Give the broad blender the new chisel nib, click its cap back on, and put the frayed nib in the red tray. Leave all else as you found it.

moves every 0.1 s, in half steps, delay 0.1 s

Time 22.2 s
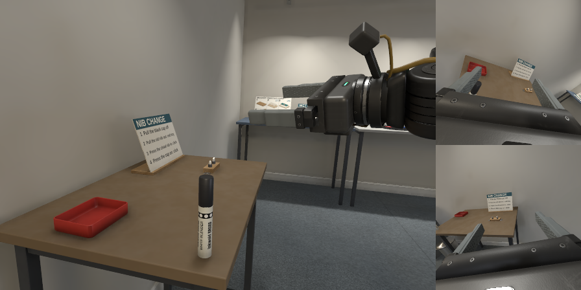C512 R623508534401507510509490599110e735537498 L523504361423507563558468575110e608534273

hold
B502500504
B506500515
B512500530
R494502501 L496502499 B518501544
L497502497 B523501555
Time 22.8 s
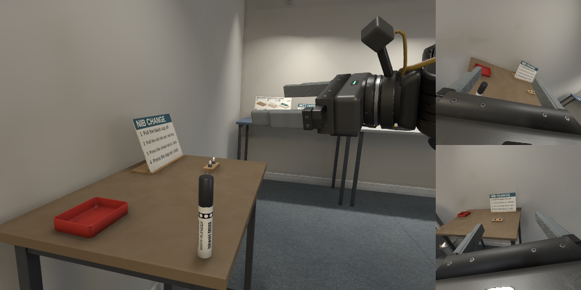C512 R608508532400507501501490600110e721537505 L522504351418507557552468579110e614534271

R494500499 B527502564
B529502570
B530502572
B530502570
L500500498 B528502568
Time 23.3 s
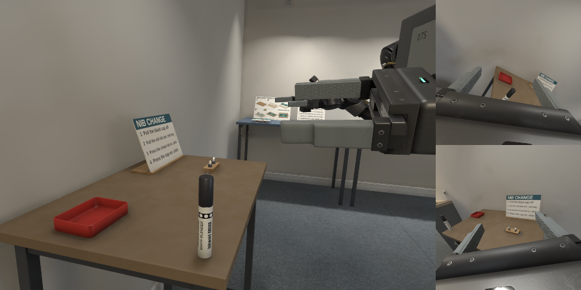C512 R558508515403507476475490596110e675537519 L523504319406507534530468590110e633534264

B525502560
B521501551
B516501537
L501498502 B510501524
hold
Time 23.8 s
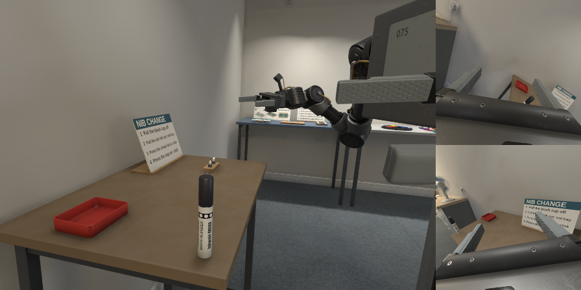C512 R529508497409507459459490591110e644537521 L528504298402507517514468594110e645533263

R505500503 L501498504
hold
hold
R498500500
hold
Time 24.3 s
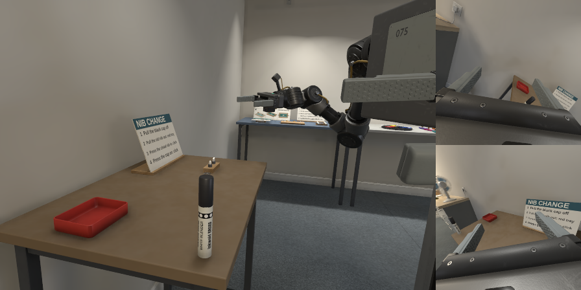C512 R529508497409507459459490591110e644537521 L528504298402507517514468594110e645534263

hold
hold
R490506471503496497500 L497510514497502497460
R478512437504492493500 L492524527495506497460
R466518410506490491500 L488540542491510494460
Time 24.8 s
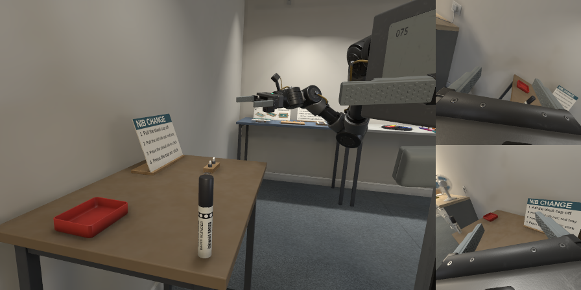C512 R528509492410510457456490589110e641537522 L527506300402508518515470594103e644535264

R461522396507488489500 L484548550490512491460
R460522390507486487500 L485552556486514491463
R460522388507486487500 L484554558486516491500
R462522389507486487500e390494513 L486556560486516491500
R465522387507486487500 L486554560488514491500
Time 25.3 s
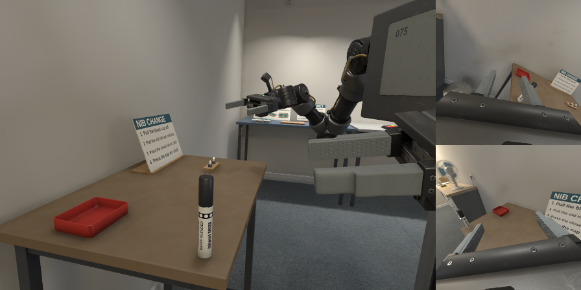C512 R518515465417521449446490583110e617538525 L523519314406518528524479595052e637541269

R467522387507486487500 L486554560488514491500
R469522386507484487460 L486554558486514491500
R472522385507484487460 L484554558486516491500
R474522383509486488460 L484554558486514491500
R478522384509486488460 L486554558488514491500
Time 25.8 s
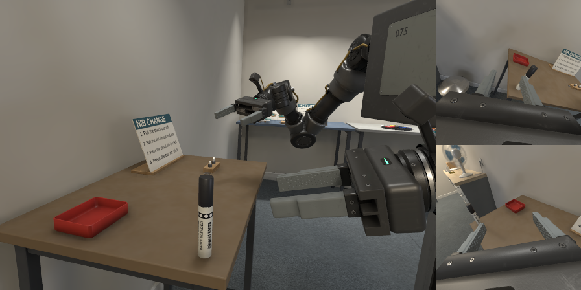C512 R510520436426533441435491576086e586538517 L519533329412529537534488593052e628547277

R480522384507486487460 L487554556486514491500
R482522383507484487500 L486554558486516491500
R484520383507484487500e402478426 L487554556486514491500
R487520382507486487500e409474423 L487554556488514491500
R488522382507486487500e422476414 L487552555488514491500
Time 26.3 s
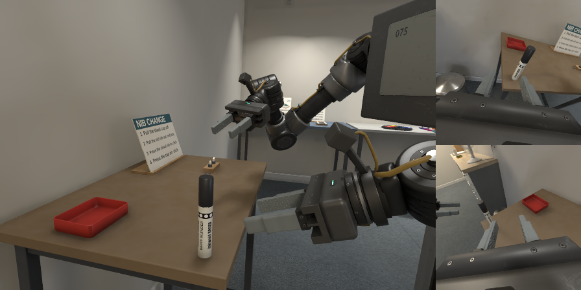C512 R505526406438544435426494567046e561536497 L516547344419541543545495589052e619552285

R491522381507486487500e427472417 L489546549490512491500
R492522383507486487500e438472416 L493536539491510494500
R493520388507486487500e449478410 L495526530493508496500
R495518398507488489500 L496518518495506497500
R496514419504490491500 L497510512
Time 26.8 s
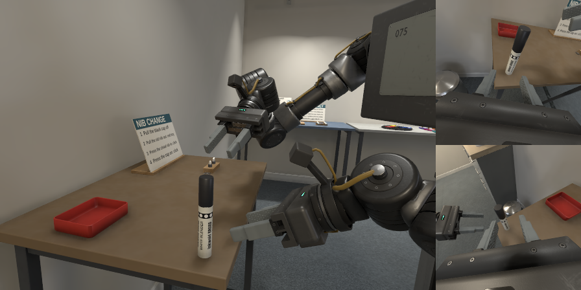C512 R503531378451554432418498557046e547530475 L513555353425548546552499585052e613553291

R497510444503494495500 L499506506
R499504469501496496500 L501504506498500500500
R500502484500498498500 L501504506
R500500492 L499502506498502500500
R499502494 L499504504
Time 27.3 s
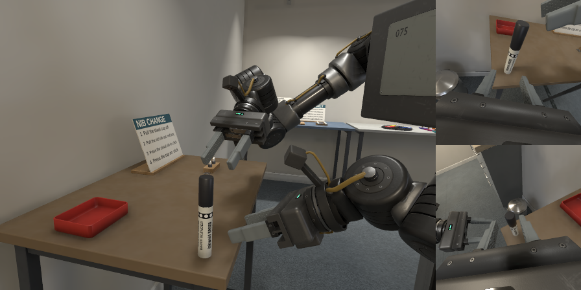C512 R503533369455557431416500554046e544529467 L513557354426549546553500585052e612554292

hold
hold
hold
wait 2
R490514491 L481510512
R481530483 L459522525
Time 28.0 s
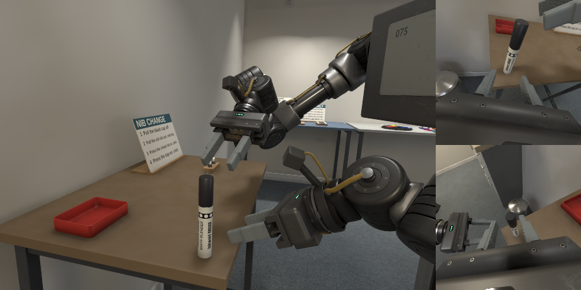C512 R503533369455557431416500554046e545530467 L513557355426549546553500585052e612554293

R477540476500498498500 L444530538
R479538477 L441532540
R485532478500500500500 L449528535
R490524483 L459524527
R494514488 L473516520
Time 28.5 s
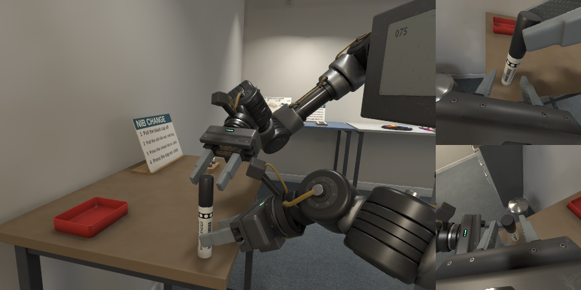C512 R498542363456557431416500554046e548533463 L500564363426549546553500585052e604556305

R497510493 L483510512
hold
L498500501
hold
R500500500500500500460 L500500500500500498460
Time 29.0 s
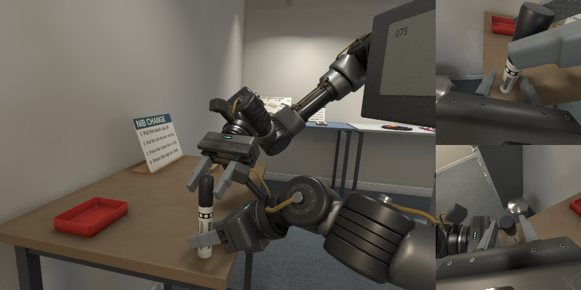C512 R497544362456557431416500554046e548534463 L496566365426549546553500585052e602557307

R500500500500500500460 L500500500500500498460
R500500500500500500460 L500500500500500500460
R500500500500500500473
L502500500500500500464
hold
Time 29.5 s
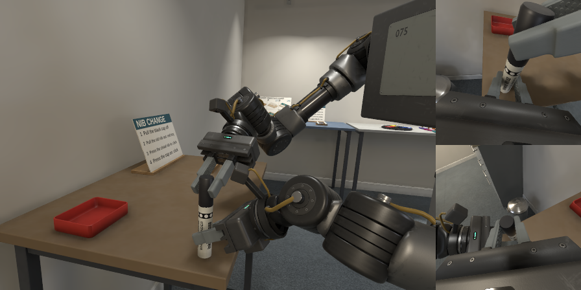C512 R497544362456557431416500554025e548534463 L497566365426549546553500585025e602556306

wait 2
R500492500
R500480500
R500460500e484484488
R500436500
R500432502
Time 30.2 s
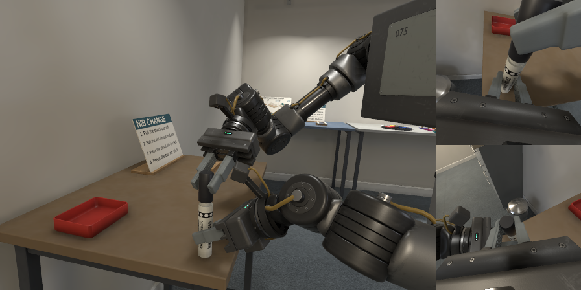C512 R497539362456557431416500554026e545531461 L496566365426550546553500585025e602557306

R495430503
R485448511 L500498500
R472474524
R461512534
R456542537
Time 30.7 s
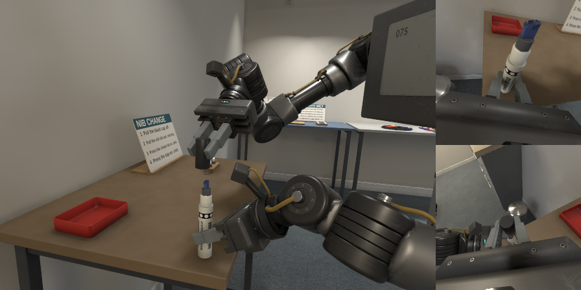C512 R493527365456557431416500554025e539523462 L497566365426549546553500585025e602557306

R457568535
R457586535e536544531 L500500500
R462596532e539544526
R469602528e538542521
R477600521e534536514
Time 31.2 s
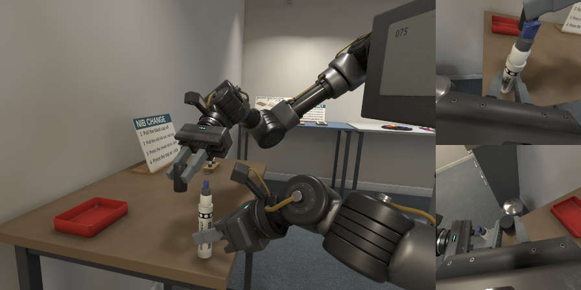C512 R483546373456558431416501554025e547532469 L496566365426549546553500585025e602556306

R485592513
R492576506
R497562503
R500546502
R502528500
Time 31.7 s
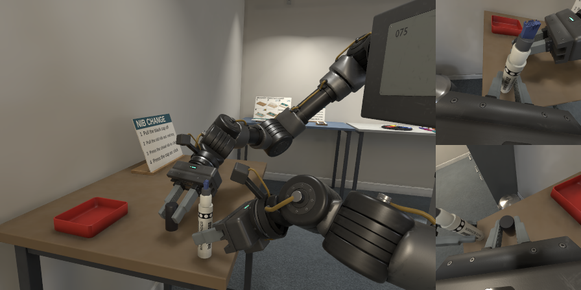C512 R479566376456557431416500554025e552537470 L496566365426550546553500585025e602557306

R502514500
hold
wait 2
R500500500500500500519
hold
hold
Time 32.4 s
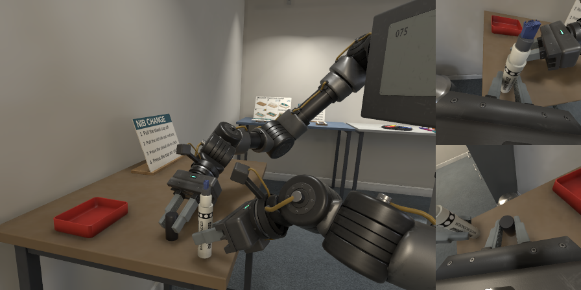C512 R480569376456557431416500554025e553538470 L496566365426549546553500585025e602557306

hold
hold
hold
R505484505
R512458517
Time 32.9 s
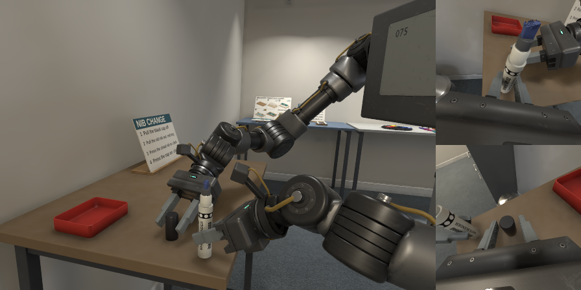C512 R480568376456557431416500554044e553538471 L496566365426549546553500585025e602557306

R525432524
R541420526e501492533
R560416514500500500490
R573424494
R571430469
